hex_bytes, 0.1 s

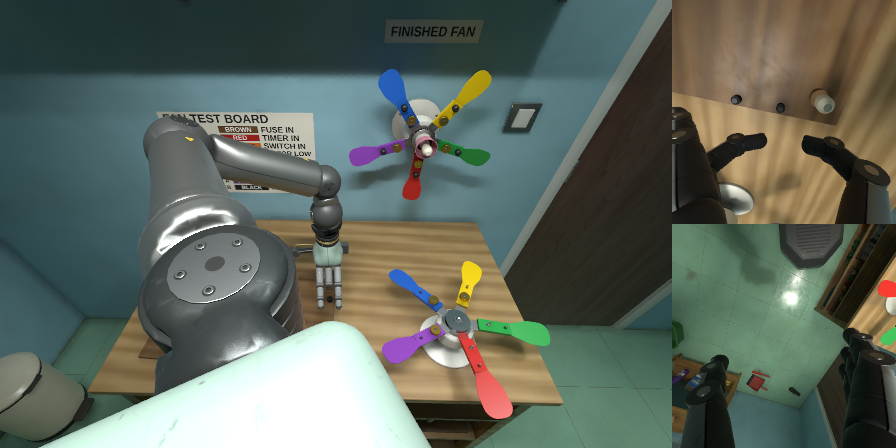R 539 332 -121, 0 100 0, -44 0 90, 126, tips 0 -75 145, 23 74 147, 0 74 147, -23 74 147. L -21 677 515, 1 100 -4, -4 4 100, 35, tips 0 28 129, 23 -101 131, 0 -25 131, -23 -102 129. Base. Head 64 42. Camera 785, 0 68 74, 100 0 0

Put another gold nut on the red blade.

8008008008008008000008008008008008008008008008008008008009508598507F87E6594B87800800800800800800800800800800800800800800800800800
